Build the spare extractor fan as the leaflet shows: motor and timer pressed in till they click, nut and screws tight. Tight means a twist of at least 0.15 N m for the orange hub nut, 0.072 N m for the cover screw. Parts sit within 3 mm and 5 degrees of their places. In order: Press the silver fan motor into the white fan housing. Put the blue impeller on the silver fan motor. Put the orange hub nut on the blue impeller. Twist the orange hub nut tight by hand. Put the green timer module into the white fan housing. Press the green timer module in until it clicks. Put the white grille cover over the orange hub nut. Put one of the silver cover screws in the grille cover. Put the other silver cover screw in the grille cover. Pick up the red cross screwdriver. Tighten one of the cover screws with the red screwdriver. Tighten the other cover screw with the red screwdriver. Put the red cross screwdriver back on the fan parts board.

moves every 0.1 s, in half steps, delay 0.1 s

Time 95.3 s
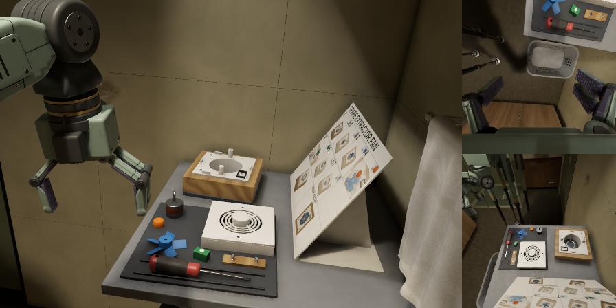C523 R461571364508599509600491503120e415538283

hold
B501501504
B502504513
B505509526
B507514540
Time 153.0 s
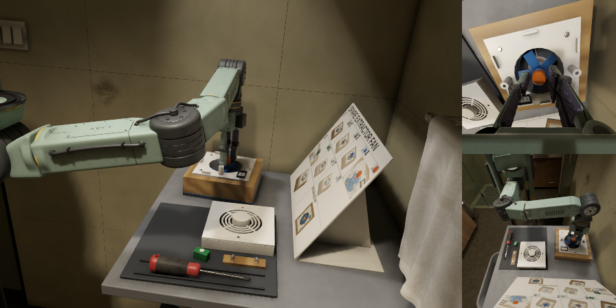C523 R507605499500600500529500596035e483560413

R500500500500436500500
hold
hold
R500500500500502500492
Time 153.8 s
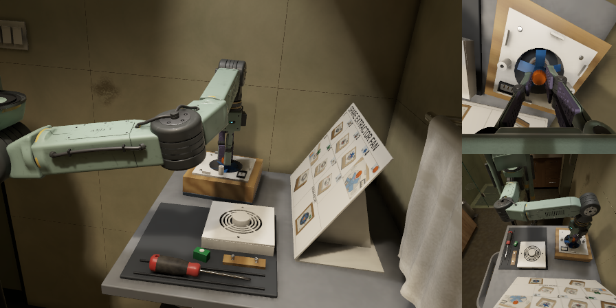C523 R507605499500600500484500599024e483561413

R500500500500624500500
R500500500500624500500
R500500500500624500500
R500500500500624500500e499494498
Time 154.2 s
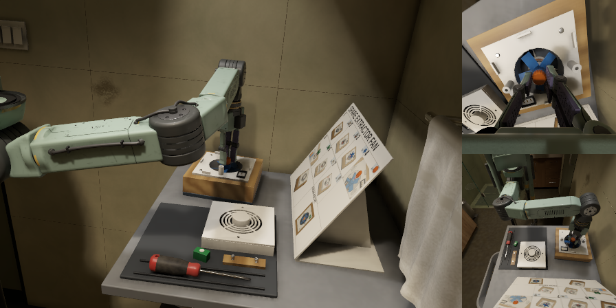C523 R507605499500600500560500580024e483558413

R500500500500624500500
R500500500500628500500
R500500500500628500500
R500500500500624500500
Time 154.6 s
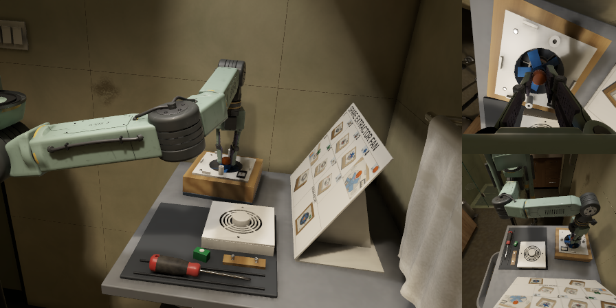C523 R506605499500600500600500502024e482556413

R500500500500626500500
R500500500500626500500
R500500500500626500500
R500500500500626500500
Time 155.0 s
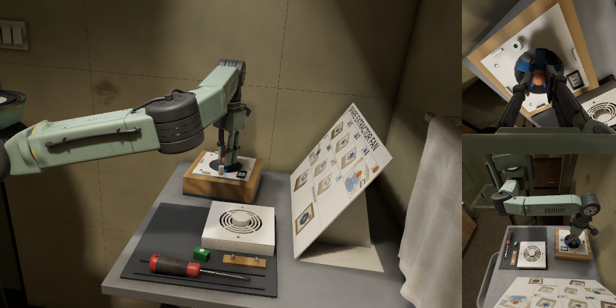C523 R506605499500600500556500417024e481551413

R500500500500626500500
R500500500500626500500
R500500500500626500500
R500500500500624500500
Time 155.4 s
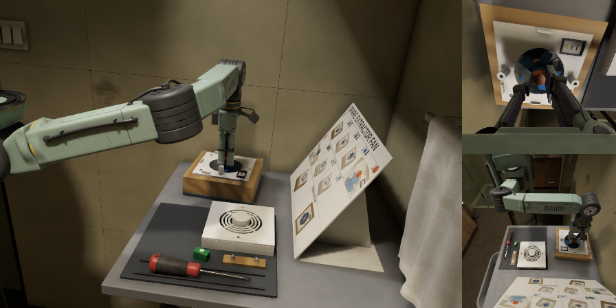C523 R507605499500600500470500405024e480547413

R500500500500624500500
R500500500500624500500
R500500500500628500500e492480500
R501500498500608500500
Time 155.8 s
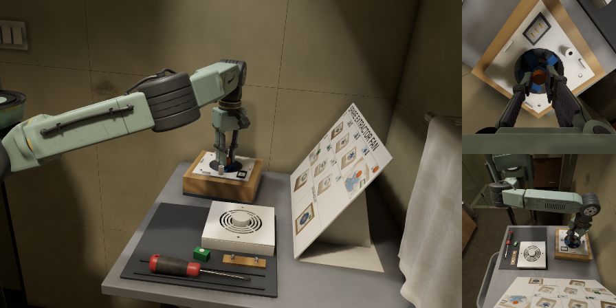C523 R507606499500600500411500454024e478543414

R500500500500562500500
R500500500500522500500
hold
hold
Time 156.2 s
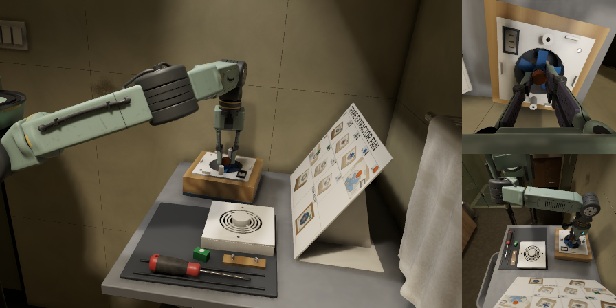C523 R507606499500600500400500502024e477540414

R500500500500500500511
hold
hold
hold
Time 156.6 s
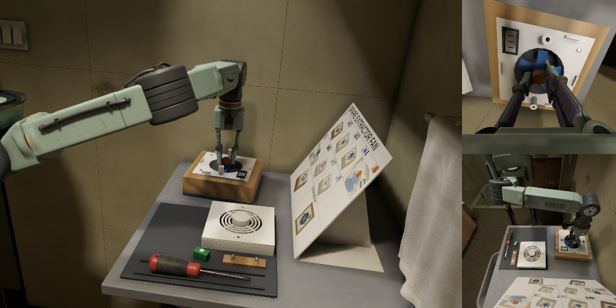C523 R507606499500600500400500502032e477540414

hold
hold
R500500500500482500500
R500500500500436500500
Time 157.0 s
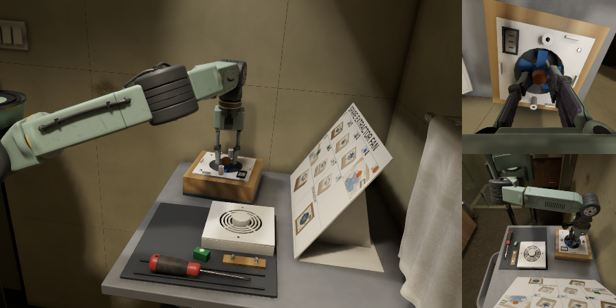C523 R507606499500600500400500498035e478541414

R500500500500396500500
R500500500500378500500
R500500500500374500500
R500500500500374500500
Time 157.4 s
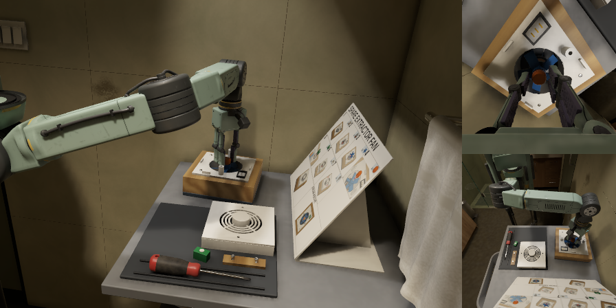C523 R507605499500600500432500427035e479545413

R500500500500376500500
R500500500500374500500
R500500500500376500500
R498500499500378500500
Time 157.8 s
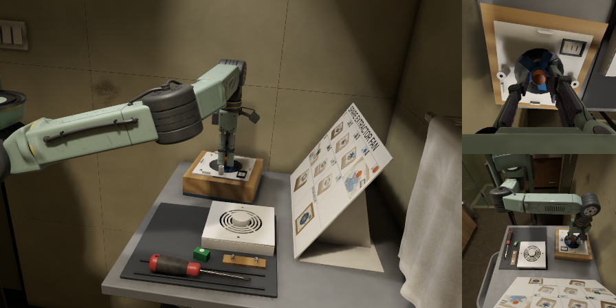C523 R507605499500600500514500401035e481550413

R498500499500376500500
R500502500500374500500
R500502500500376500500
R500500500500376500500
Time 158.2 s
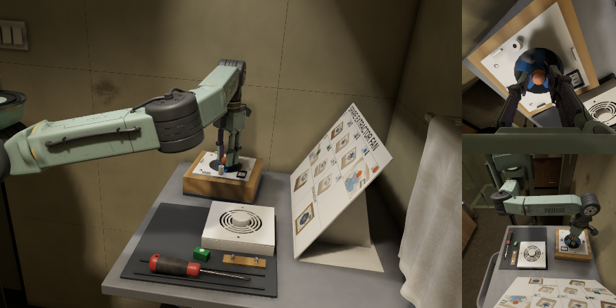C523 R507606499500600500585500448035e482554413

R500498500500376500500
R500500500500374500500
R500502500500374500500
R500500500500374500500
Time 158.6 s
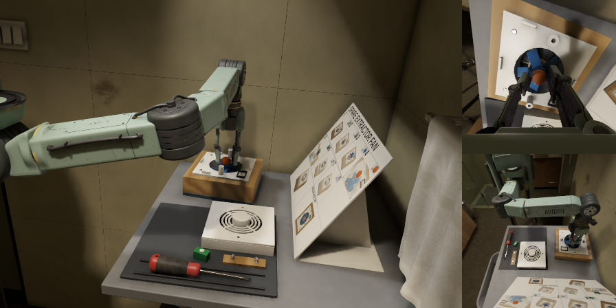C523 R507605499500600500597500522035e482556413

R500500500500374500500
R500500500500378500500
R500500500500374500500
R500500500500374500500
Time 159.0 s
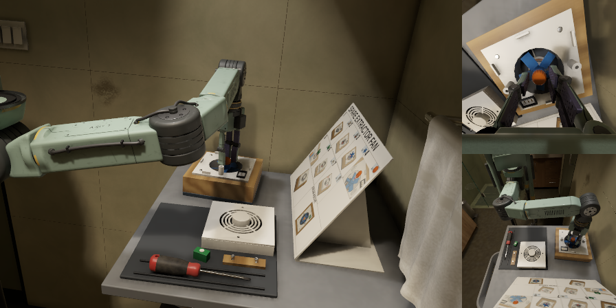C523 R507605499500600500533500594035e483559413

R500500500500376500500e503516505
R502500501500376500500
R502500501500394500477
R500500500500438500500
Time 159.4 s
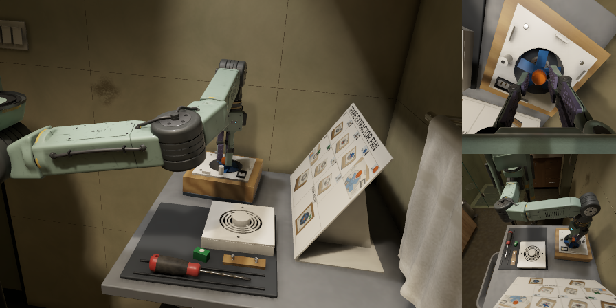C523 R507605499500600500451500587035e483562414

hold
hold
hold
hold
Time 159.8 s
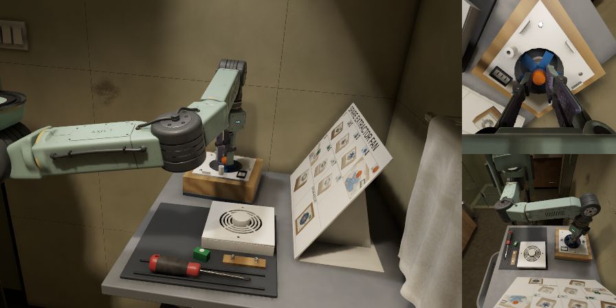C523 R507605499500600500444500583025e483562414

R500500500500518500500e497484495
R500502500500560500500e495470495
R500502500500600500500
R500502500500616500500
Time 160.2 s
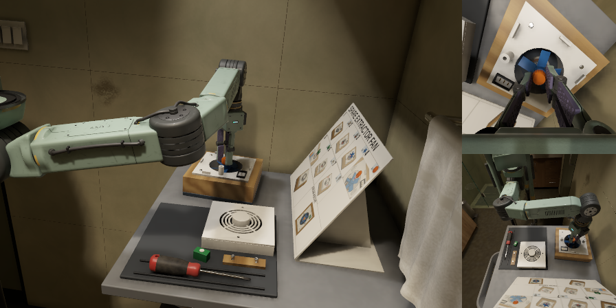C523 R507605499500600500479500598024e483558413

R500502500500620500500
R500502500500618500500
R500502500500618500500
R500502500500616500500
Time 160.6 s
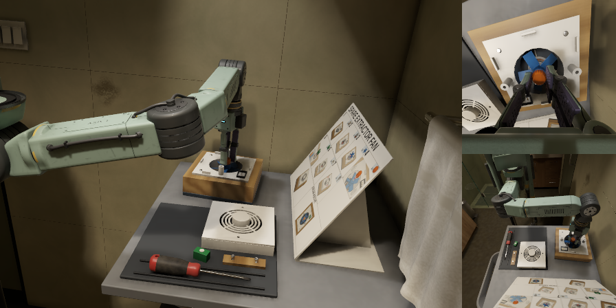C523 R507605499500600500560500580024e482555412

R500502500500618500500
R500502500500620500500
R500502500500618500500
R500502500500620500500e498492501
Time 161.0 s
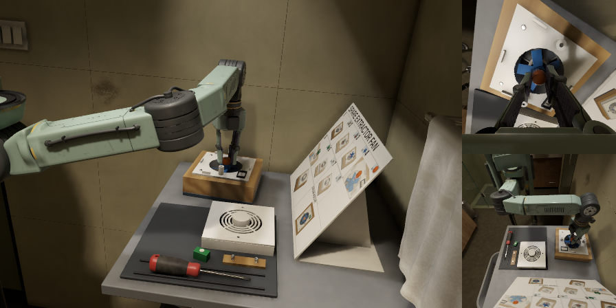C523 R507605499500600500600500509024e481551412

R500502500500618500500
R500502500500620500500
R500502500500620500500
R500502500500620500500
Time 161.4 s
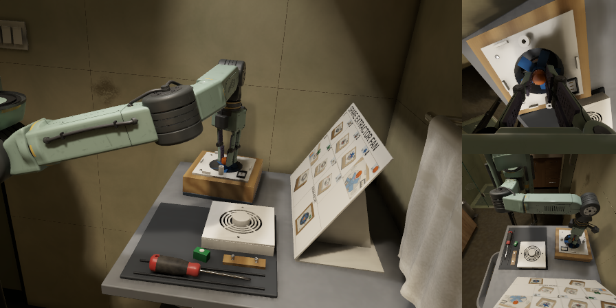C523 R506605499500600500579500439024e480549413

R500502500500618500500
R500502500500618500500
R500502500500618500500e496486501
R500502500500620500500
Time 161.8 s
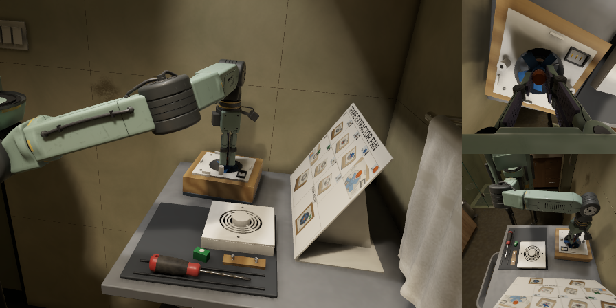C523 R507605499500600500507500400024e479544413

R500502500502608501500e504510495
R500502500502584501500e507520496
R500500500500560500500
R500500500500552500500
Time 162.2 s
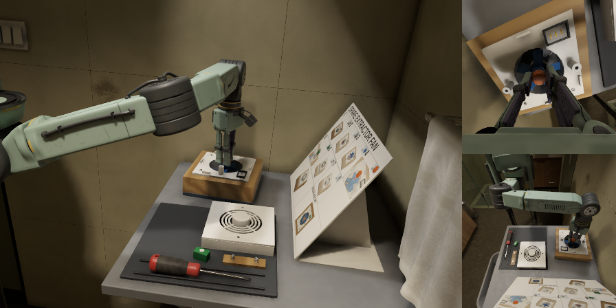C523 R507606499500600500439500420024e479545413

R500502500500550500500
R500502500502550501500
R500502500500546500500
R500500500499534502500
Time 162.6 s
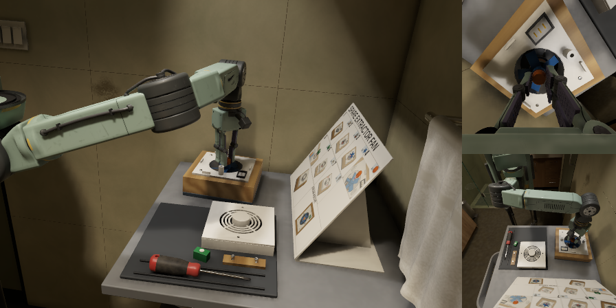C523 R507606499500600501418501442025e479543413

R500500500499522502500
R500500500500518500500
R500500500500518500500
R500500500500518500500
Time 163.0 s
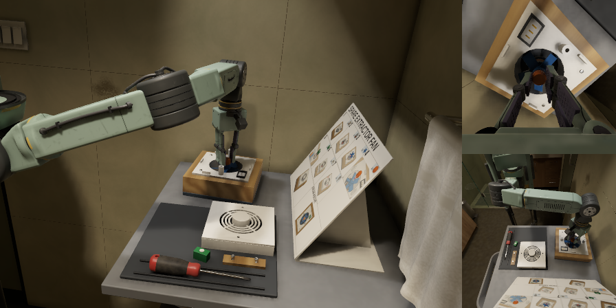C523 R507606499500600500410500457024e478542413

R500500500500516500500
hold
R500500500
hold
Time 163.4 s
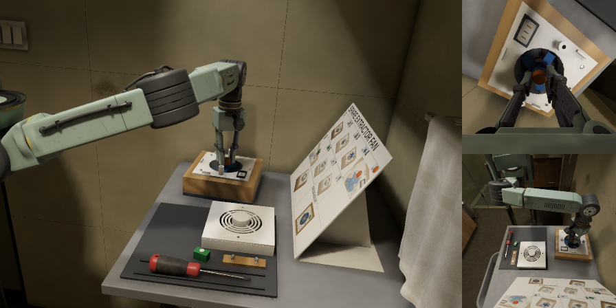C523 R507606499500600500407500464024e478542413

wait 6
R500500500500516500500
R500500500500532500500
R500500500500540500500
R500500500500538500500
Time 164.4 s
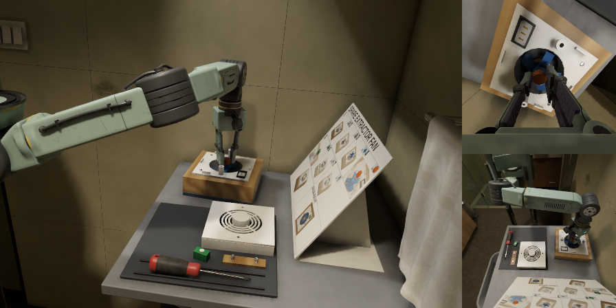C523 R507606499500600500404500473024e478541413

R500500500500526500500
hold
hold
hold
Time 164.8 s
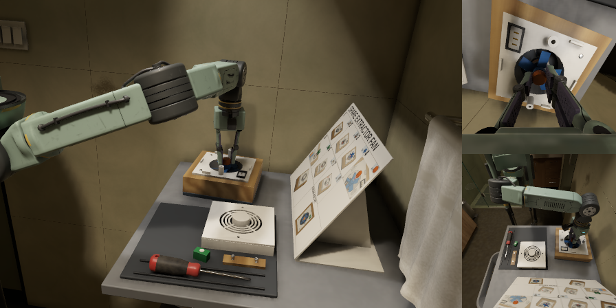C523 R507606499500600500401500490024e477540413

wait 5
R499500502500502500512
hold
hold
hold
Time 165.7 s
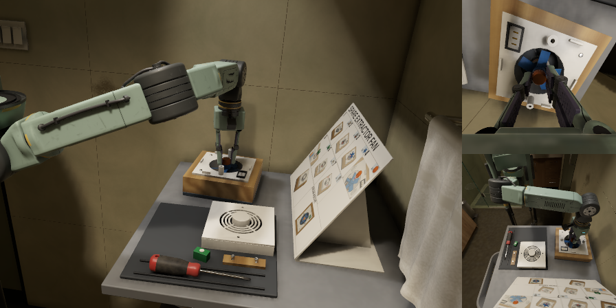C523 R507606499500600500400500491032e477540414

hold
hold
hold
hold
R500480500
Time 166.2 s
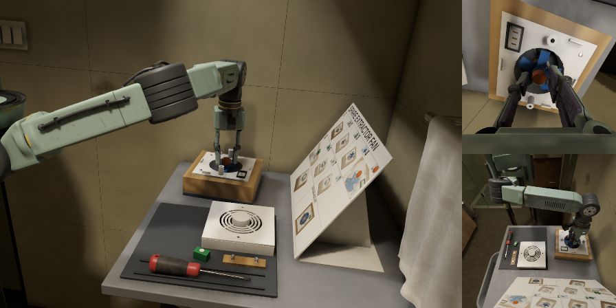C523 R507606499500600500400500491036e477540414

R499458496500496500510e495490496
R496442478503482497500e498498470
R492444454504464493500e499510437
R488466420506438485500e499530394
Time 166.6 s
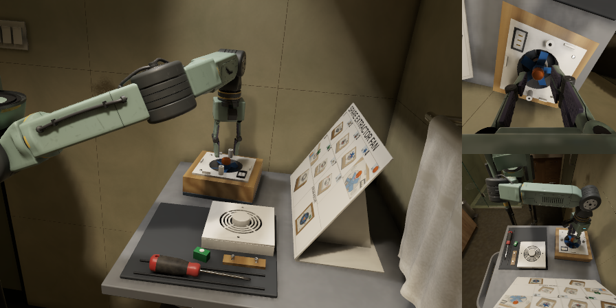C523 R506595495503600502402503478046e477539407

R482490395506418479500e487538361
R478502379505406476500
R476504379501404473500
R477506377498404470500
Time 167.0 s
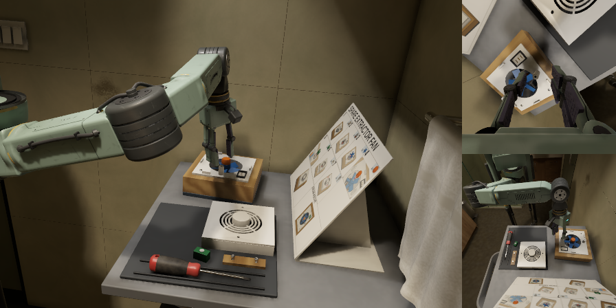C523 R502594475514599510429517432046e474545385

R477506375495404467500
R478506381491408466500e409544368
R476506379488410463500
R478504381484412462500
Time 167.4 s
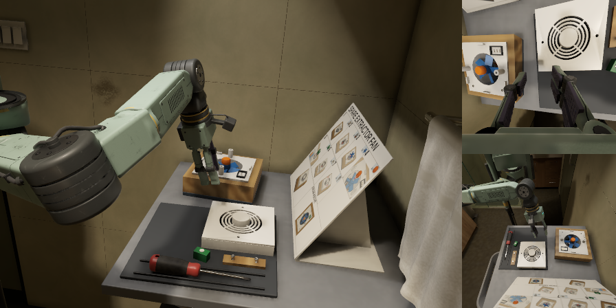C523 R497595446530593522501522403046e451556349

R478504381482414460500
R478504381479414459500
R479504384477418456500
R480504388473422455500
